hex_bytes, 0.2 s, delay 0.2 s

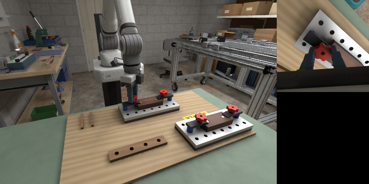R -27 309 534, 0 100 0, 42 0 91, 34. Base. Camera 404, 0 47 88, 100 1 0

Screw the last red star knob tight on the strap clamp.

8018027F47FF80095B961800800800
